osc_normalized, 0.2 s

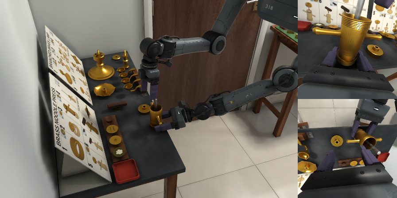R 626 -222 937, 15 11 -98, 16 98 13, 78. L 640 -142 818, 82 -51 -26, -53 -85 0, 59. Base. Camera 1206 606 1750, -44 -63 -64, -81 59 -2

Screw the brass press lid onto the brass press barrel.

[0.001, -0.041, -0.085, -0.122, -0.006, 0.599, -0.65, 0.000, 0.000, 0.000, 0.000, 0.000, 0.000, -0.06, 0.000, 0.000, 0.000]
